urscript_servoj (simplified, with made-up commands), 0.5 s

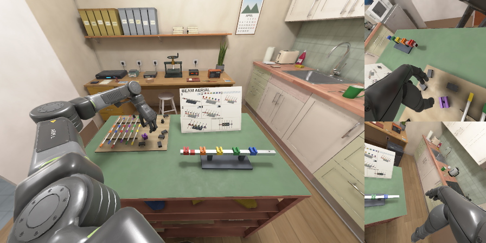R joints 130 28 -72 81 -92 109 -127, 444 -129 520, 0 0 -100, 100 0 0, 96, tips 15 -12 123, 21 106 124, 4 106 125, -13 107 122, -28 104 102. L joints 103 84 -104 75 119 -88 -93, 364 543 110, -2 17 -98, -12 98 18, 43, tips 15 -17 125, 24 -76 126, 7 -76 125, -10 -41 66, -22 -39 60. Torso joints 311. Base. Head 38 36. Camera 74 56 556, 62 50 -61, 62 -79 -2
right: servoj([2.2726, 0.4947, -1.2504, 1.4138, -1.6005, 1.9028, -2.2246])
right: rq_move(0)
right: set_thumb([0.015, -0.012, 0.123])
right: set_index([0.021, 0.106, 0.124])
right: set_middle([0.004, 0.106, 0.125])
right: set_ring([-0.013, 0.107, 0.122])
right: set_little([-0.028, 0.104, 0.102])
left: servoj([1.7911, 1.4575, -1.8234, 1.3104, 2.0752, -1.5353, -1.6149])
left: rq_move(139)
left: set_thumb([0.015, -0.017, 0.125])
left: set_index([0.024, -0.076, 0.126])
left: set_middle([0.007, -0.076, 0.125])
left: set_ring([-0.010, -0.041, 0.066])
left: set_little([-0.022, -0.039, 0.060])
set_torso([0.311])
set_base([0.000, 0.000, 0.0000])
set_head([0.6654, 0.6295])

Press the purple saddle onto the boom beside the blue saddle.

right: servoj([2.2755, 0.4940, -1.2505, 1.4102, -1.5995, 1.9039, -2.2269])
left: servoj([1.7399, 1.2885, -1.9976, 0.8820, 2.2876, -1.7472, -2.1984])
left: rq_move(138)
left: set_ring([-0.010, -0.041, 0.065])
left: set_little([-0.021, -0.039, 0.059])
set_torso([0.310])
set_base([0.000, 0.000, -0.0003])
